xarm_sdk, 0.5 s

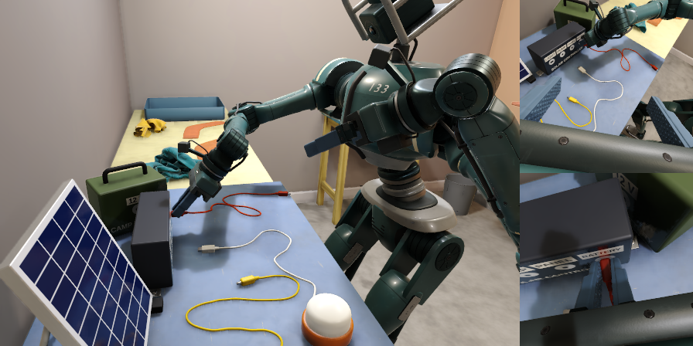R 576 -34 71, 64 -7 -76, -9 -100 1, 13. L 338 265 315, 33 -77 -55, -92 -38 -2, 110. Base. Camera 639 756 490, -30 -87 -38, -95 32 2
right.set_servo_cartesian([575.8, -34.1, 70.7, 179.6, -40.1, -5.2])
right.set_gripper_position(100)
left.set_servo_cartesian([338.2, 264.9, 315.2, -177.6, -56.7, -69.4])
left.set_gripper_position(850)
base.move(0.0, 0.0, 0.0)

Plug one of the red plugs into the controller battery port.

right.set_servo_cartesian([574.9, -33.8, 70.7, 179.6, -40.1, -5.2])
right.set_gripper_position(192)
left.set_servo_cartesian([339.2, 264.9, 314.8, -177.8, -56.7, -69.3])
base.move(0.1, 0.0, 0.0)
